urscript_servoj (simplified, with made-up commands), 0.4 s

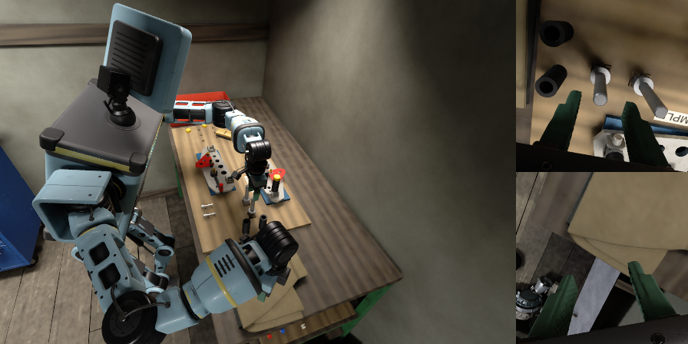R joints 108 61 -71 90 -91 106 -120, 509 -416 204, 0 0 -100, 52 86 0, 52. L joints 111 6 -84 79 -91 96 -91, 502 -26 151, -1 1 -100, -29 96 1, 42. Torso joints 450. Base. Camera 401 -733 903, 11 74 -67, 99 -8 9
right: servoj([1.8919, 1.0693, -1.2449, 1.5744, -1.5955, 1.8505, -2.1007])
right: rq_move(133)
left: servoj([1.9419, 0.1019, -1.4703, 1.3710, -1.5876, 1.6770, -1.5827])
left: rq_move(157)
set_torso([0.450])
set_base([0.000, 0.000, 0.0000])

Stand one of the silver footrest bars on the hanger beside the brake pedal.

left: servoj([1.9374, 0.1007, -1.4717, 1.3662, -1.5957, 1.6657, -1.5888])
set_base([0.000, 0.000, 0.0002])
